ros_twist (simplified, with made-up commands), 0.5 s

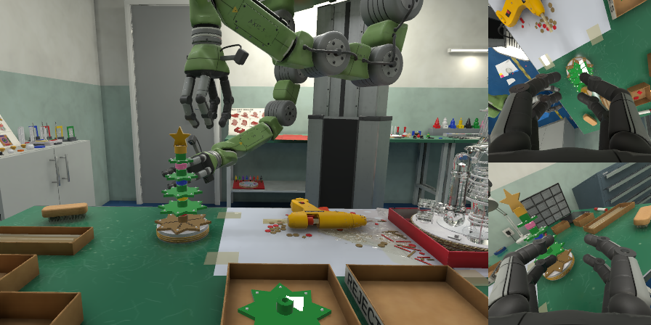R 543 -110 99, 93 37 -8, 31 -87 -39, 45, tips 18 -31 147, 18 30 146, -18 30 146, -18 -30 146. L 550 30 243, -1 1 -100, 96 28 -1, 28, tips 18 22 146, 18 -21 146, -18 -21 146, -18 21 146. Base. Camera 936 532 270, -69 -70 -18, -72 70 1

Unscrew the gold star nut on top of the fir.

right_twist: {linear: {x: 0.004, y: -0.006, z: -0.042}, angular: {x: -0.46, y: -0.45, z: 0.69}}
right_gripper: {position: 0.045}
right_thumb: {thumb_x: 0.000, thumb_y: 0.000, thumb_z: 0.000}
right_index: {index_x: 0.000, index_y: 0.000, index_z: 0.000}
right_middle: {middle_x: 0.000, middle_y: 0.000, middle_z: 0.000}
right_ring: {ring_x: 0.000, ring_y: 0.000, ring_z: 0.000}
left_twist: {linear: {x: 0.082, y: -0.058, z: 0.027}, angular: {x: 0.00, y: 0.00, z: 0.77}}
left_gripper: {position: 0.030}
left_thumb: {thumb_x: 0.000, thumb_y: 0.000, thumb_z: 0.000}
left_index: {index_x: 0.000, index_y: 0.000, index_z: 0.000}
left_middle: {middle_x: 0.000, middle_y: 0.000, middle_z: 0.000}
left_ring: {ring_x: 0.000, ring_y: 0.000, ring_z: 0.000}
cmd_vel: {linear: {x: 0.000, y: 0.000}, angular: {z: 0.000}}
